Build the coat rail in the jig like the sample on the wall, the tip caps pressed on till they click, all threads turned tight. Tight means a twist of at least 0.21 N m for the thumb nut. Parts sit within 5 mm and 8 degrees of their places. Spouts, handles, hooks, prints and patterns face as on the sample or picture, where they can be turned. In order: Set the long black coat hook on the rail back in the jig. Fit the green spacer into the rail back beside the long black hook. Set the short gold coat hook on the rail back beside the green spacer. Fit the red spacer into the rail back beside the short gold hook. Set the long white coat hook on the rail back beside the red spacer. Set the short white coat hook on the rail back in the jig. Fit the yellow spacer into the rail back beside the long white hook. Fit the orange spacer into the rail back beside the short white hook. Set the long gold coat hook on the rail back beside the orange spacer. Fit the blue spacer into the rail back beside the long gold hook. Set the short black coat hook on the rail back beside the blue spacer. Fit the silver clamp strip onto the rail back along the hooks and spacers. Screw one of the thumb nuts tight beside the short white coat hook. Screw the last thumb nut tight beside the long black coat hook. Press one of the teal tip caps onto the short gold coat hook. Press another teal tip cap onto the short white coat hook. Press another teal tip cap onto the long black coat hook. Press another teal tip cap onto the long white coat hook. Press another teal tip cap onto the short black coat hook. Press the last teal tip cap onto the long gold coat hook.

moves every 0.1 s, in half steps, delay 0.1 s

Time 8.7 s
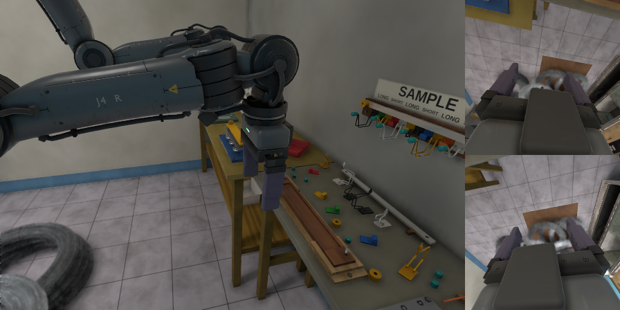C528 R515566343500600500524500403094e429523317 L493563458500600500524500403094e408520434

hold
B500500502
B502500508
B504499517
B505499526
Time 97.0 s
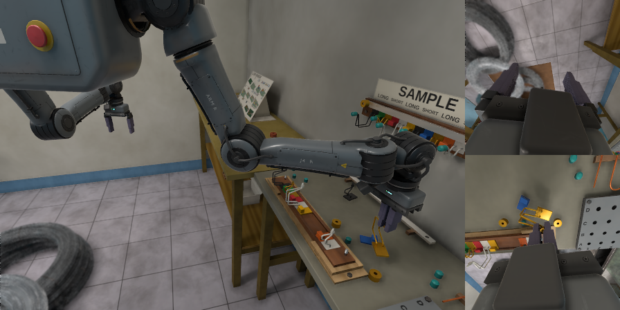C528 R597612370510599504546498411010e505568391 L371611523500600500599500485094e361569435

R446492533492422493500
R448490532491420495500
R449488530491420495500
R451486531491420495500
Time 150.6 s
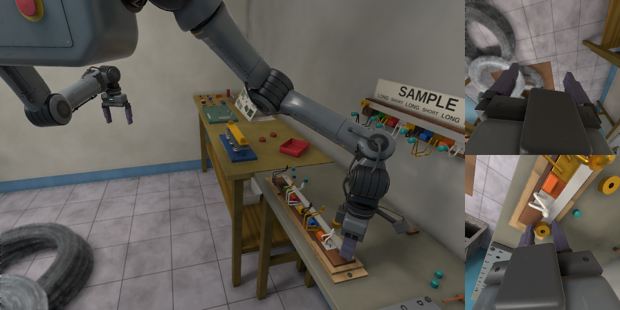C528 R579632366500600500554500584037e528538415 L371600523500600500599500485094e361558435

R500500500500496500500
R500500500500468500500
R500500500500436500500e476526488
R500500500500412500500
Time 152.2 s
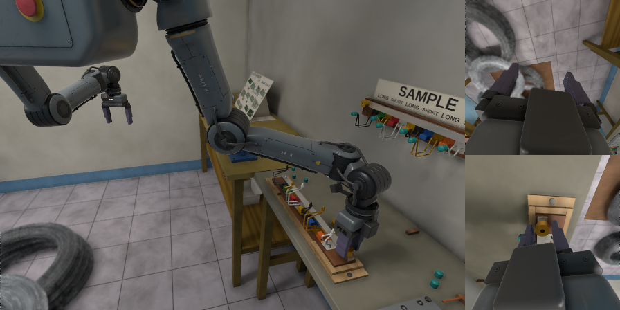C528 R579632366499600500424499435037e499559393 L371600523500600500599500485094e361558435

R502498501501386498500
R500500500500386500500
R500500500500386500500
R500500500502388501500
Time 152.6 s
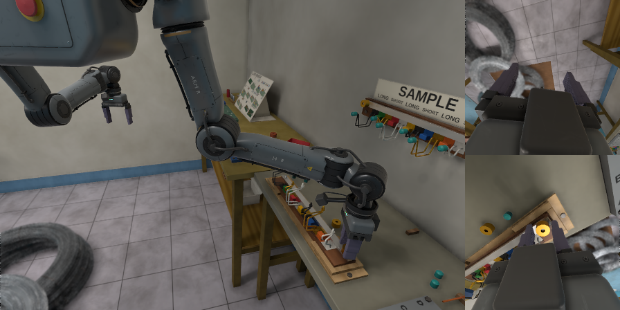C528 R579632366500600499502499400037e493560388 L371600523500600500599500485094e361558435

R502500501502388501500
R502500501501386498500
R500500500501386498500
R500502500502386501500
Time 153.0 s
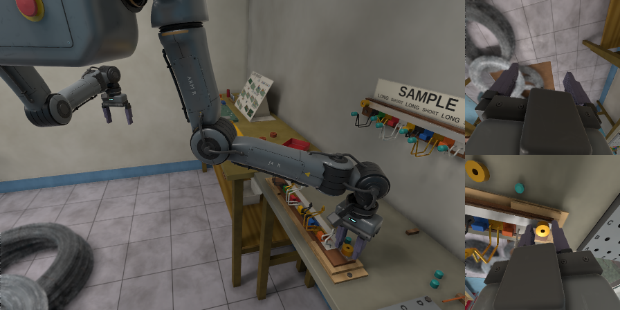C528 R579632366500600499578500437037e491560384 L371600523500600500599500485094e361558435

R501500498502386501500
R502498501500386500500
R499500502500386500500
R500500500500386500500
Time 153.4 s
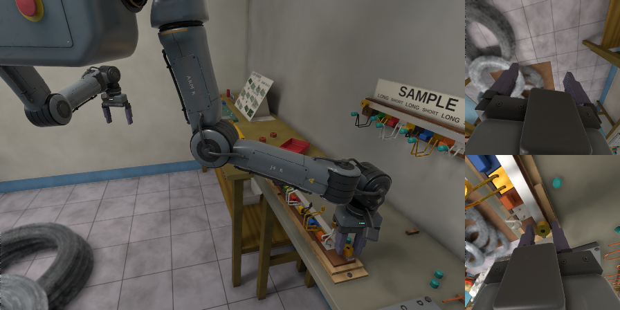C528 R579632366500600499598500520037e493559379 L371600523500600500599500485094e361558435

R500500500502388501500
R500500500502402501500
R500500500502424501463e513492479
R500500500500458500500
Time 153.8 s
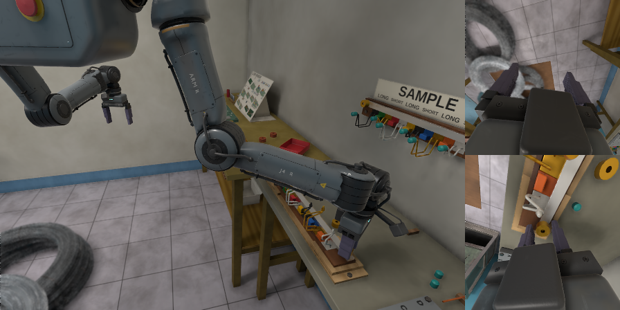C528 R579632366500600500559500581037e497557372 L371600523500600500599500485094e361557435

hold
hold
hold
R500500500500500500500
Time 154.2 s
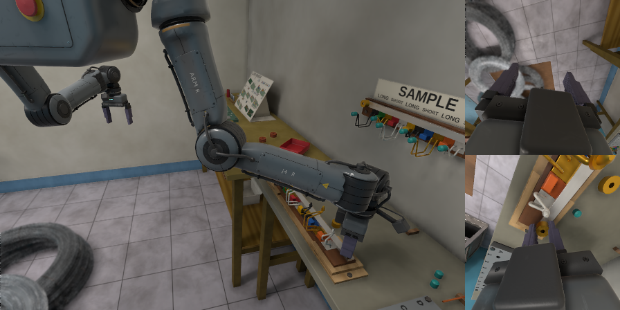C528 R579632366500600500554500584025e497557372 L371600523500600500599500485094e361557435

R500500500500504500500
R500500500500532500500
R500500500500564500500
R500500500500590500500
R500500500500606500500
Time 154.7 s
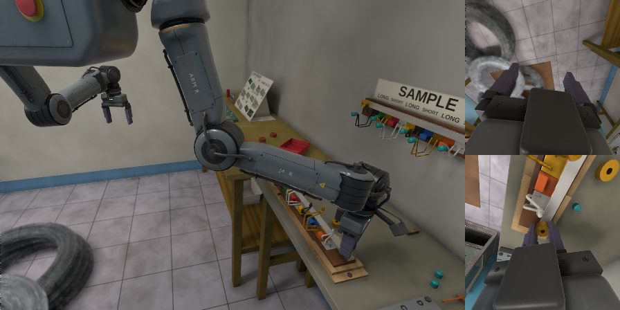C528 R579632366500600499578500562025e495559376 L371600523500600500599500485094e361557435

R500500500500614500500
R500500500500616500500
R500500500500616500500
R500500500500616500500
